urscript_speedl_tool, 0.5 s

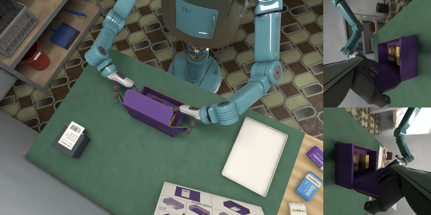R -222 826 298, -9 69 -72, 99 1 -11, 65, tips 15 6 124, 21 86 125, 4 86 125. L -4 826 186, -54 69 -49, 67 0 -74, 70, tips 15 -4 124, 21 -88 125, 4 -88 125. Base. Camera 1847, -8 95 31, 100 8 0

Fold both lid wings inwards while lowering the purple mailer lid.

speedl(in_tool([0.004, 0.002, -0.004, 0.35, -0.01, 0.35]), a=5) # right
rq_move(111) # right
set_thumb([0.000, 0.000, 0.000]) # right
set_index([0.000, -0.015, 0.000]) # right
set_middle([0.000, -0.014, 0.000]) # right
speedl(in_tool([0.004, -0.002, -0.003, -0.35, 0.00, -0.34]), a=5) # left
rq_move(95) # left
set_thumb([0.000, 0.002, 0.000]) # left
set_index([0.000, 0.015, 0.000]) # left
set_middle([0.000, 0.014, 0.000]) # left
set_base([0.000, 0.000, 0.000])
